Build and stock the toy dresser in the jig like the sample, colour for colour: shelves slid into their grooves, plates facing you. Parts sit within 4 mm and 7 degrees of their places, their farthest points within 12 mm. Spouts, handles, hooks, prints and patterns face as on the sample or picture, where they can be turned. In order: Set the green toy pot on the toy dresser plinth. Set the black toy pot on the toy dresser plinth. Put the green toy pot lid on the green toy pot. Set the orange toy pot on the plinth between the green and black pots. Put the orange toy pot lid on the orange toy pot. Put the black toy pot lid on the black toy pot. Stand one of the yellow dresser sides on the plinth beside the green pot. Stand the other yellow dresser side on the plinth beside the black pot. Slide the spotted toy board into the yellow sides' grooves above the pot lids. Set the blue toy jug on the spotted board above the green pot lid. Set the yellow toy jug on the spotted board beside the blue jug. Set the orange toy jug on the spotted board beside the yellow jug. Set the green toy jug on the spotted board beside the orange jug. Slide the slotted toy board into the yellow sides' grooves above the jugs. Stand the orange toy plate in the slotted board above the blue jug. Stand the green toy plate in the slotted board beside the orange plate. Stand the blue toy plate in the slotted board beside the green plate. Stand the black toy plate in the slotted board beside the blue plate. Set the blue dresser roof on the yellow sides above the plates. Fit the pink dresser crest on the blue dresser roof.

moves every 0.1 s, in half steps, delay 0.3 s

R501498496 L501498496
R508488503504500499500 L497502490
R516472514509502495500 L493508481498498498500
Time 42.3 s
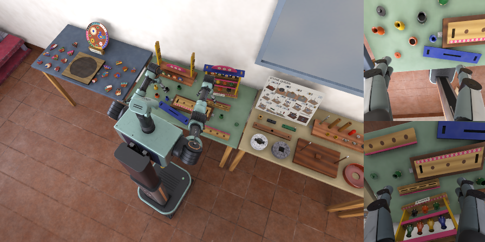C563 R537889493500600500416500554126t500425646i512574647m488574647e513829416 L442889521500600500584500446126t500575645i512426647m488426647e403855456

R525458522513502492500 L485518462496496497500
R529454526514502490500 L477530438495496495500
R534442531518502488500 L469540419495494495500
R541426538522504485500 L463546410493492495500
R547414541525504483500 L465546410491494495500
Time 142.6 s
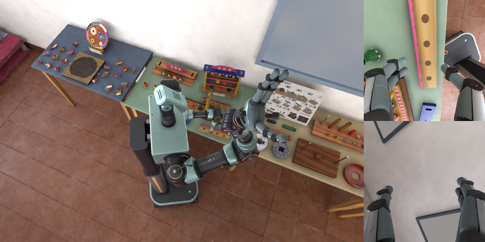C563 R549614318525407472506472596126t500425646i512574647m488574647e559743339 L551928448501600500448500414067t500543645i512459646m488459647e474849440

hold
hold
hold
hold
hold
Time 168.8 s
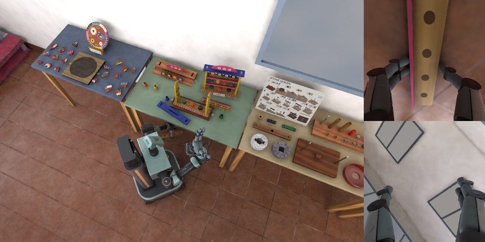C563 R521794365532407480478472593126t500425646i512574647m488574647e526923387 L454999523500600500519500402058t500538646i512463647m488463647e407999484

Lt500489498i500507499m500507499
Lt500480495i500515497m500515497
Lt500473491i500520495m500520495
Lt500475492
Lt500475492i500521495m500521495
L501502496t500478493i500520496m500520496
L501492496
L501480496
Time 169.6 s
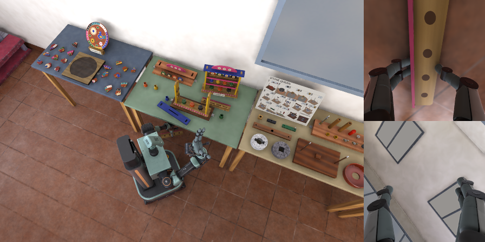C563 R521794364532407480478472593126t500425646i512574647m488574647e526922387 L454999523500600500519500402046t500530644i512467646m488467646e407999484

L500470502t500476492i500518496m500518496
L500468502
L500480500
hold
L500496500
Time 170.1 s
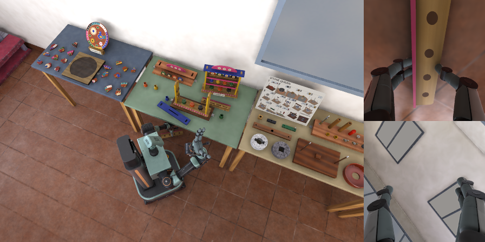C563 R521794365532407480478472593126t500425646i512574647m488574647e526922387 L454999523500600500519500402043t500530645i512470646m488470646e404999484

hold
hold
L500484500
L498472498500502500500
L484466488500504500500
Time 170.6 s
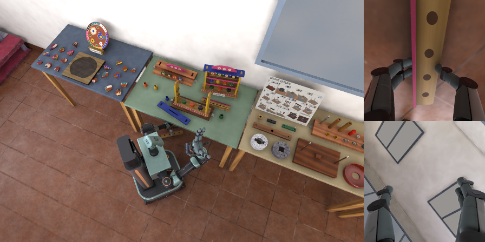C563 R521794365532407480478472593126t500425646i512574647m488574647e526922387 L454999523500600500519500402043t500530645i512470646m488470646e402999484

L466468473500506500500
L442480453498510502500
L424494438498512502500
L415500433498516500500
L413502431496516499500
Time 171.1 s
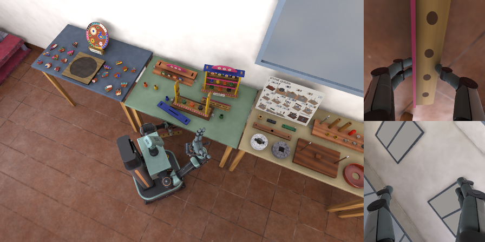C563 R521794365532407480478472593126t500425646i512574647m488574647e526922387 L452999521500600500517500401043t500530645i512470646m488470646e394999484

L413504433496518499500
L410504434498518500500
L406504440498520502500
L405504446498522502500
L400504453498526502500
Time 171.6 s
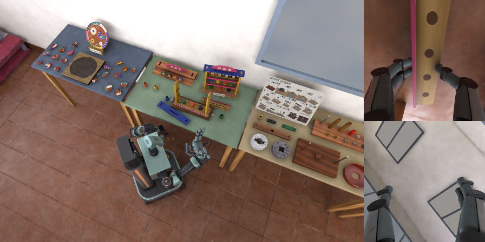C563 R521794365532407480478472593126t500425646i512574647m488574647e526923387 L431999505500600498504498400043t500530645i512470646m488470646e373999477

L397504459500530502500
L396502465500532502500
L394502466500532502500
L403500472500530500500
L417500476502526500500
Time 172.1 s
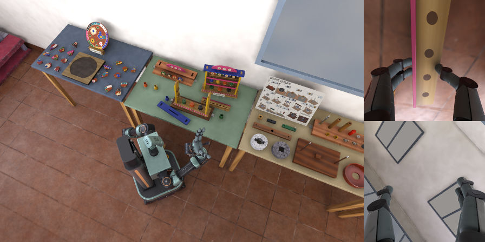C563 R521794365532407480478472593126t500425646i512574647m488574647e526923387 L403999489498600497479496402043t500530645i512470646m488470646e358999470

L440498483502520502500
L463498489500512502500
L482498495
hold
hold
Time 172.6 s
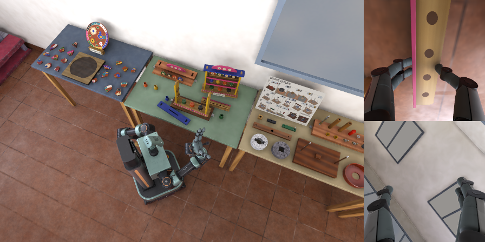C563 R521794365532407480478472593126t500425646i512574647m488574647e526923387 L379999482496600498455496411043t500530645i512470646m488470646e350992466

Lt500475491i500516496m500516496
hold
hold
hold
L500500500
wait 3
R498498498 L500496500
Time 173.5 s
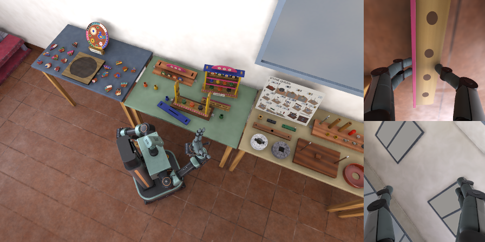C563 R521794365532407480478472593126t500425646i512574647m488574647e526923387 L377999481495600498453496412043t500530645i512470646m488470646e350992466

R498492498 L500492500
R498486498e500486500 L500484500e498486500
R499478496e500478500 L500476500e500478498
R499472496e502472500 L500470500e500472498
R499466496e500466500 L500466500e500466498
R498458498e500460500 L500458500e500458498
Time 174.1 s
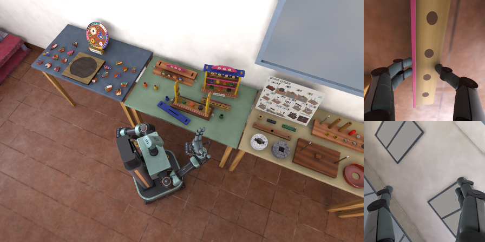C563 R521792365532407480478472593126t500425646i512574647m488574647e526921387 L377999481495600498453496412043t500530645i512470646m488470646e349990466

R498450498e500452500 L500450500e498452500
R498446498e498448498 L500444500e496448501
R499444496e499446496 L498442500e493444503
R499450496e498452498 L498448500e496450501
R500454498e500454500 L500454500e498454500
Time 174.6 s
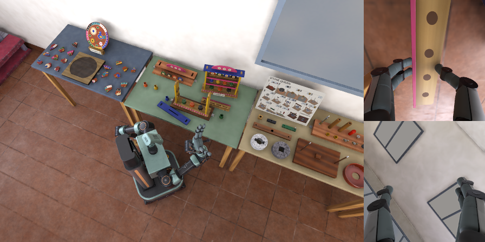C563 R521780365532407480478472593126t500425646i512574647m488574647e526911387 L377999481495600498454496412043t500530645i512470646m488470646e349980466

R500458498e500458500 L502458500e500458498
R500458498e500460500 L502458500e500458498
R498456498e500456500 L500454500e500456500
R498454498e500456500 L500454500e498454500
R498456498e500458500 L500456500e500456500
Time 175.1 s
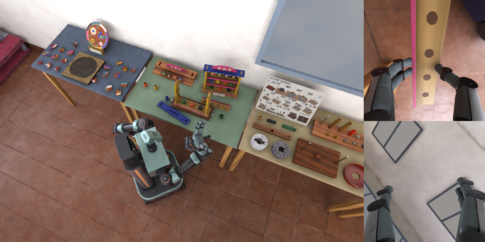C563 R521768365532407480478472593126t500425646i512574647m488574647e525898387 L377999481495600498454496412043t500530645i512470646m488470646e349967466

R499456496e500458500 L500456500e498456500
R499458496e500460500 L500456498e500458498
R501456496e500456500 L500454500e498456498
R500458498e500460500 L500458500e500458498
R498460498e500460500 L500458500e500460498
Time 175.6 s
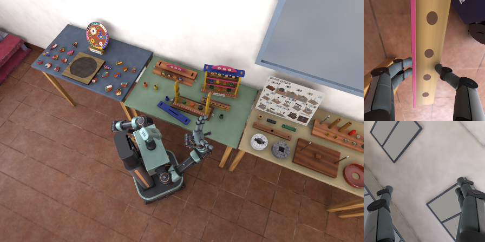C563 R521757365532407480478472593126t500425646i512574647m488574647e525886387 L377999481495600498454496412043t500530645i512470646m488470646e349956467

R498458498e500458500 L500456498e498456500
R498456498e500458500 L500456500e498458500
R499456496e500458500 L500458500e500458500
R499458496e500458500 L500458500e500458500
R501460496e500460500 L500458500e500458498
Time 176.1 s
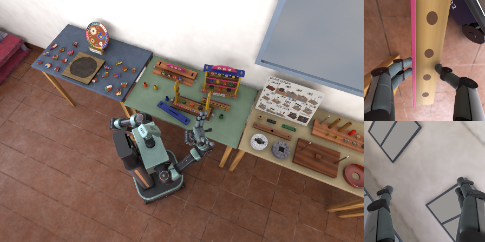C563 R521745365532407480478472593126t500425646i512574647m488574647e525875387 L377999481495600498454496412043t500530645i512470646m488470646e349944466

R498458498e500458500 L498456500e500456500
R498456498e500458500 L500454498e498456500
R498458498e500458500 L500456498e498458498
R499460496e500460500 L500460500e500460498
R501456496e500456500 L500456500e500456500
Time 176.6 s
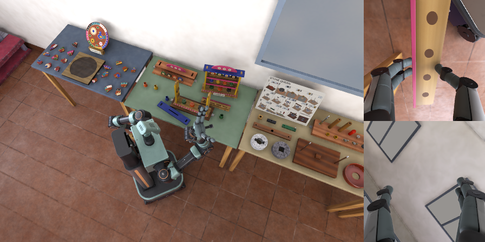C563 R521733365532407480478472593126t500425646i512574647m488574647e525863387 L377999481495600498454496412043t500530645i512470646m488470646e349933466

R499452496e500454498 L500452500e498452500
R499454496e500454500 L500452500e498454500
R498458498e500458500 L500456500e500458498
R500456498e500458502 L500456500e500456498
R498454498e500454500 L498454498e498454500
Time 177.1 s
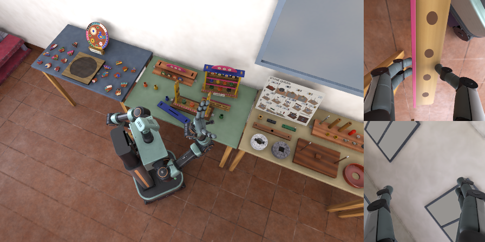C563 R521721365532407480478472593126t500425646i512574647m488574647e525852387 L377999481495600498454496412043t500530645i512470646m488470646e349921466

R499458496e500458500 L500458498e498458498
R499460496e500462500 L500460500e500460498
R499466496e502466502 L500464500e503464496
R498470498e501470504 L498468500e505468495
R498478498e502478502 L498478498e503478496
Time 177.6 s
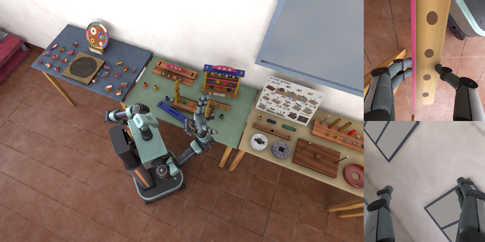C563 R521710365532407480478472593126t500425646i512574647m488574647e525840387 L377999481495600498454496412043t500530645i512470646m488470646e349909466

R499484496e500486500 L500484498e500486498
hold
L500494500
hold
hold
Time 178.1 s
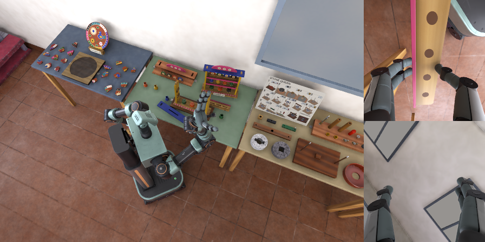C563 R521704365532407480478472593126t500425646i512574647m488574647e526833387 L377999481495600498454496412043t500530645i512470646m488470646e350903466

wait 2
R498492498 L500492500t500474490i500516497m500516497
R498486498e500486500 L500486500e500486500
R499478496e500480500 L498478498e500478498
R499472496e502472500 L498472498e501472496
R499466496e500468500 L500464498e500466498
R499460496e500460500 L500458500e500458500
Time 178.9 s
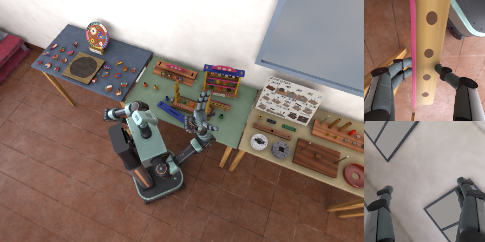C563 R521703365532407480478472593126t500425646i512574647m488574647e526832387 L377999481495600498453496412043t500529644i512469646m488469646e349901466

R499454496e500454500 L500452500e498454502
R498448498e498450498 L500446500e495448503
R498446498e498448498 L498444498e493446503
R499450496e498452498 L498452500e496452501
R499456496e500458498 L500456500e500458500
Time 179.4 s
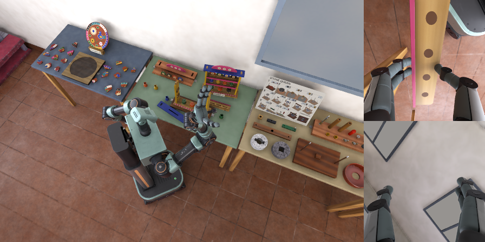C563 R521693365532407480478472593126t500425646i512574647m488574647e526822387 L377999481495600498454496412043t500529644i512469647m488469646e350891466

R499460496e500460500 L502458500e500458498
R498458498e500458500 L500456498e500456498
R498456498e500458500 L500456498e500458498
R499454496e500456500 L500454498e498456500
R499456496e500458500 L500456500e500458500
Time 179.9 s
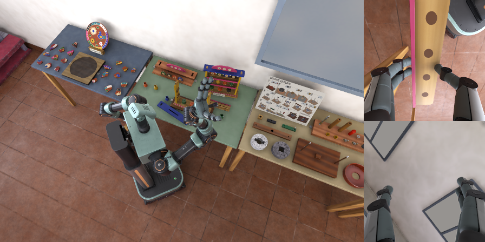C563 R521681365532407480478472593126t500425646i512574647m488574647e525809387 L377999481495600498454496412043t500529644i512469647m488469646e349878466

R499458496e500458500 L500456500e500458500
R501454496e500456500 L500452500e498454500
R499456496e500458500 L498456498e500456498
R499456496e500458500 L498456498e498456500
R498456498e500458500 L500456498e498456500
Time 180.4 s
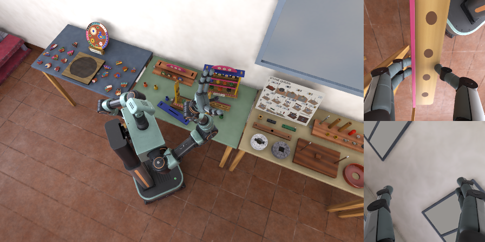C563 R521669365532407480478472593126t500425646i512574647m488574647e525798387 L377997481495600498454496412043t500529644i512469647m488469646e349867466

R499458496e500460500 L500458500e500458500
R499456496e500458500 L500456500e500456500
R499458496e500458500 L500456500e500456500
R499456496e500458500 L500454498e498456500
R498458498e500458500 L500456498e498458498
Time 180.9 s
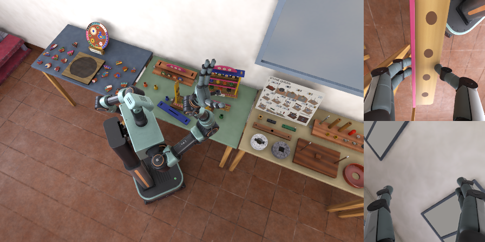C563 R521658365532407480478472593126t500425646i512574647m488574647e525786387 L377986481495600498454496412043t500529644i512469647m488469646e349855466

R499456496e500458500 L498456498e498456500
R499458496e500460500 L498458500e500458500
R499458496e500458500 L498456500e500458500
R499458496e500458500 L500456500e500458498
R499454496e500456500 L500454498e498456500
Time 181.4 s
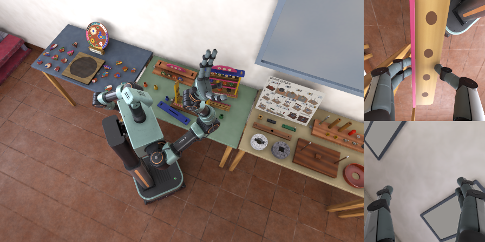C563 R521646365532407480478472593126t500425646i512574647m488574647e525775387 L377974481495600498454496412043t500529644i512469647m488469646e349844466

R499456496e500456500 L500456498e498456500
R499460496e500460500 L498458498e500460498
R499458496e500460502 L500458498e500458498
R499456496e500456500 L500456498e500456500
R499454496e500456500 L500454500e498456500
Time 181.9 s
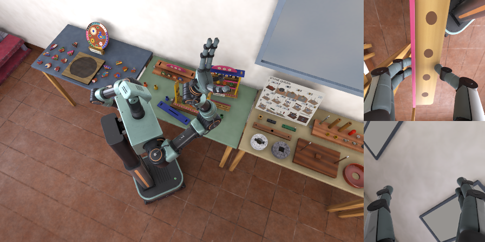C563 R521634365532407480478472593126t500425646i512574647m488574647e525763387 L377962481495600498454496412043t500529644i512469647m488469646e349832467

R499458496e500458500 L498456500e500456500
R499458496e500460502 L500456498e500458498
R498460498e500460502 L500460498e503460496
R499468496e501468504 L500468498e505466495
R499474496e502474502 L498472498e503472496
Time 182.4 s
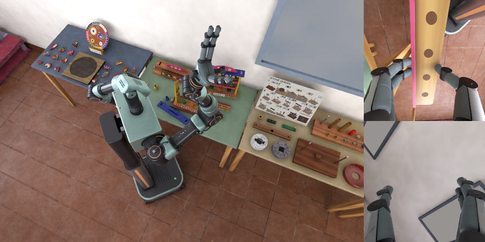C563 R521624365532407480478472593126t500425646i512574647m488574647e525752387 L377952481495600498454496412043t500529644i512469647m488469646e349821466

R499482496e500482500 L498480498e500480498
R499488496 L500488498e498490500
R499494496
hold
hold
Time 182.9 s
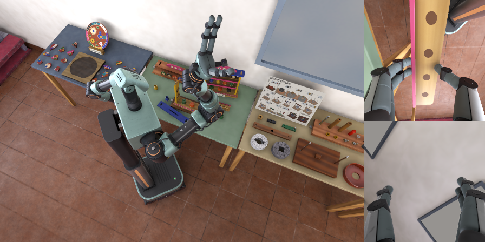C563 R521615365532407480478472593126t500425646i512574647m488574647e526744387 L377943481495600498454496412043t500529644i512469647m488469646e350813466

L506494499500508500500
L516490498502514500500
L533484497502526500500
L548478493500536500500
L562474493500546500500
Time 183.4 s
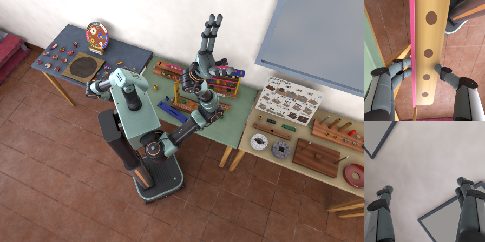C563 R521615365532407480478472593126t500425646i512574647m488574647e526743387 L378942481495600498452496413043t500529644i512469647m488469646e350813466

L572472494502552500500
L571474496502554502500
L573476496500556502500
L573480496498556500500
L571482496498554500500
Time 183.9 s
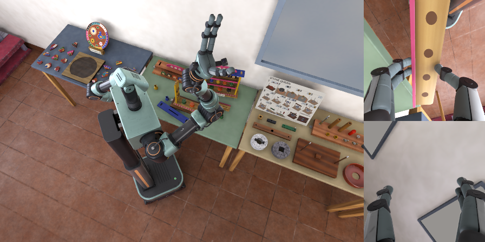C563 R521614365532407480478472593126t500425646i512574647m488574647e526743387 L393937480495600501421496439043t500529644i512469647m488469646e351814464

L573484496500554500500
L575484499500556498500
L573486498498556500500
L573486496498554500500
L573486496498554500500
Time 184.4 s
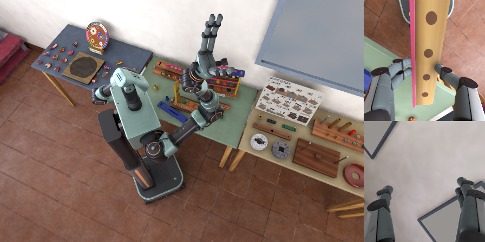C563 R521614365532407480478472593126t500425646i512574647m488574647e526743387 L413932480495600503401495486043t500529644i512469647m488469646e357822460

L571486498498556500500
L571486498498556500500
L573486498500554500500
L573484498500554498500
L573484500498556500500
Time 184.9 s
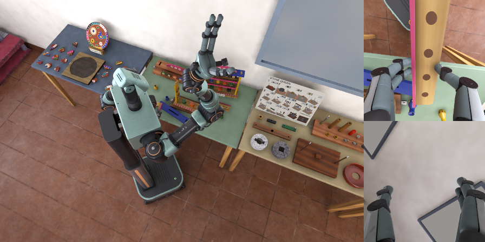C563 R521615365532407480478472593126t500425646i512574647m488574647e526743387 L433929480497600503407496537043t500529644i512469647m488469646e367832455

L576482503498556500500
L578480507498556500500
L577480509498556498500
L579480513498556498500
L579478515500554500500
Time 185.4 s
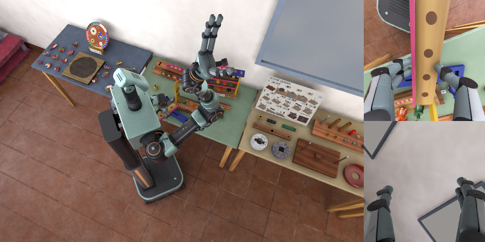C563 R521614365532407480478472593126t500425646i512574647m488574647e526743387 L454925480499600503437497578043t500529644i512469647m488469646e382841451

L581478516502556500500t500476492i500518496m500518496
L581478514502556498500
L581478512502556498500
L582478508504556501500
L582478506506554501500
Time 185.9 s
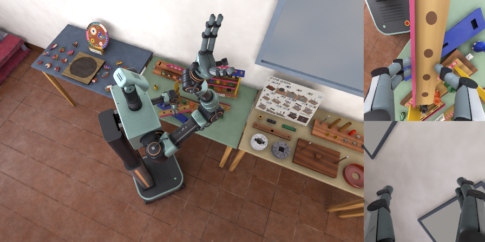C563 R521614365532407480478472593126t500425646i512574647m488574647e526743387 L476920484501600502485498599043t500529644i512469647m488469646e400847453

L574478505506548501500
L564480507504540501500
L543486508504526501500
L525490510502514500500
L509494505500506500500
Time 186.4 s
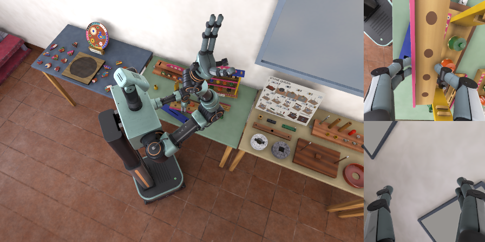C563 R522615365532407480478472593126t500425646i512574647m488574647e526743387 L497915487502600506532494594043t500529644i512469647m488469646e421849454

hold
hold
hold
hold
hold
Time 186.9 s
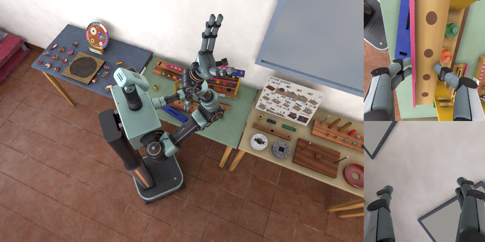C563 R521614365532407480478472593126t500425646i512574647m488574647e526743387 L502913489502600506541494591043t500529644i512469647m488469646e427848455

L496498499
hold
L496496497
hold
L498498498
hold
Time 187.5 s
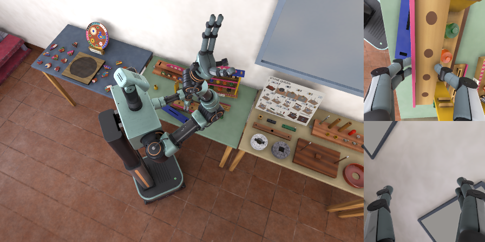C563 R522614365532407480478472593126t500425646i512574647m488574647e526743387 L502913489502600506541494591043t500529644i512469647m488469646e427848455

L502498502500502500500
L505498509
L508500515
L508500517500500498500
L507498519
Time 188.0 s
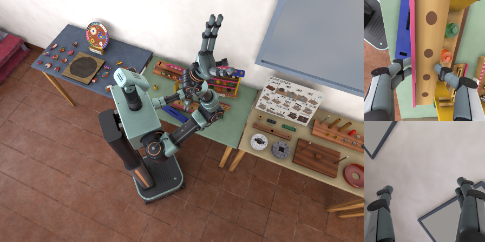C563 R521614364532407480478472593126t500425646i512574647m488574647e526743387 L502913489502600506542494591043t500529644i512469647m488469646e427848455

L507496519
L509496523
L512498530
L515498535
L515498537
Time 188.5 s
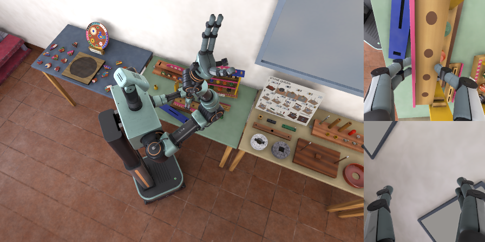C563 R521614365532407480478472593126t500425646i512574647m488574647e526743387 L505914494503600506542493590043t500529644i512469647m488469646e429848460

L514498532
L509498522
L503498510
hold
hold
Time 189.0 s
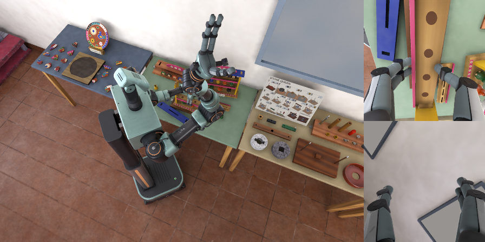C563 R522614365532407480478472593126t500425646i512574647m488574647e526743387 L509914503503600506542493591043t500529644i512469647m488469646e434846468

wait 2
Lt500487496i500509498m500509498
L498500498t500501500i500501500m500501500
Lt500502500i500499500m500498500
Lt500503500i500497500m500497500
Lt500504500i500496500m500496500
L500498500t500509500i500492500m500492500
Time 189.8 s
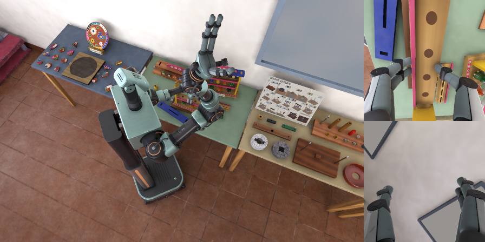C563 R521614365532407480478472593126t500425646i512574647m488574647e526743387 L509914504503600506542493591044t500530644i512468647m488469647e435846469

L500486500t500512501i500492500
L496470497500498500500t500512501i500494500
L489460492500492500500t500505501
L478456483500482498500t500500501i500499500
L460468470501466496500t500498500m500499500
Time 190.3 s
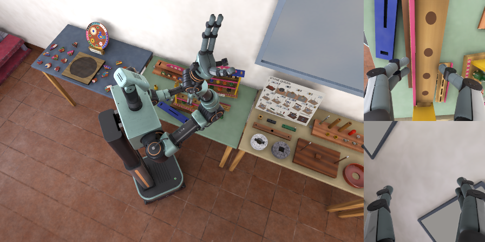C563 R522615365532407480478472593126t500425646i512574647m488574647e526743387 L509912504503600506542493591062t500540645i512461647m488461647e435846469

L445484462501454496500
L437496461501446496500
L435502462501444496500
L434508466501444496500
L431514474501444496500
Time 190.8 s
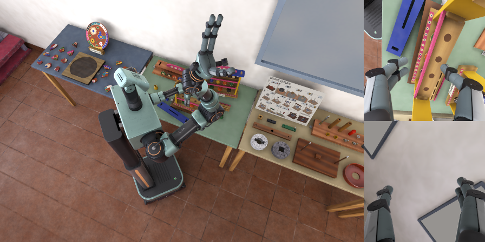C563 R521614364532407480478472593126t500425646i512574647m488574647e526743387 L500905497504600508515492599065t500542645i512459647m488459646e426848464

L429518490499446496500
L427520504499444496500
L427520518497444495500
L427522530497444495500
L425524542496444497500
